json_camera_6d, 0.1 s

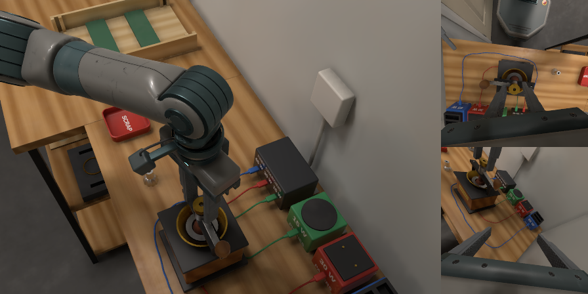R 26 313 599, 53 -6 84, 84 5 -53, 128. L -34 98 725, -2 59 81, -65 -62 43, 43. Camera 831, 2 -59 -80
{"right": {"position": [0.026, 0.313, 0.599], "rotation": [0.015, -0.997, -0.075, 0.845, 0.053, -0.532], "gripper": 0.128}, "left": {"position": [-0.034, 0.098, 0.725], "rotation": [-0.756, 0.521, -0.397, -0.655, -0.619, 0.434], "gripper": 0.043}}

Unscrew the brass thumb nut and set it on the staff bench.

{"right": {"position": [0.026, 0.313, 0.599], "rotation": [0.015, -0.997, -0.075, 0.844, 0.053, -0.533], "gripper": 0.128}, "left": {"position": [-0.034, 0.098, 0.725], "rotation": [-0.992, 0.082, -0.092, -0.120, -0.803, 0.584], "gripper": 0.043}}
